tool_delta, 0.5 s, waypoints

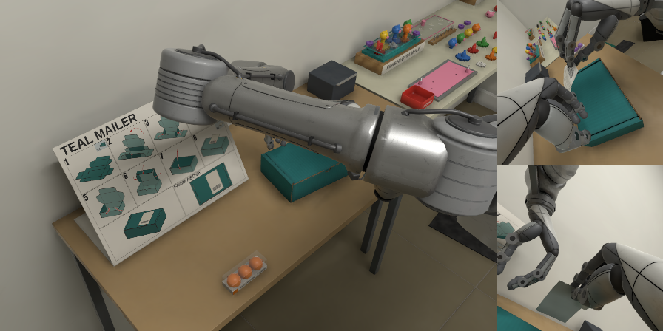R 190 736 966, -45 54 71, -29 -84 46, 0, tips 17 44 134, 25 55 135, 7 57 135, -11 52 131. L 71 782 934, -9 99 -7, -75 -11 -65, 20, tips 16 -33 134, 25 -69 135, 6 -68 135, -11 -70 131. Base. Camera 916, 0 68 73, 100 0 0

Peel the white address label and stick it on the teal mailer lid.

R499457517500504498500t497510496i498493497m500496498r500500500 L500491500500500500501t500500500i500500499m500500500 B500500500
